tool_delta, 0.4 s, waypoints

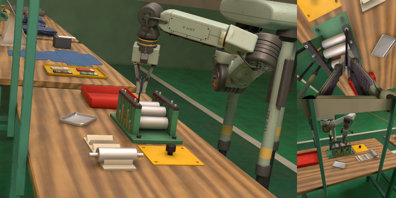R 18 321 1600, 0 98 19, -100 -1 6, 3. Base. Camera 474, 3 22 98, 99 -13 0

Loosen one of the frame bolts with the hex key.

R503517500494501473497 B500500500
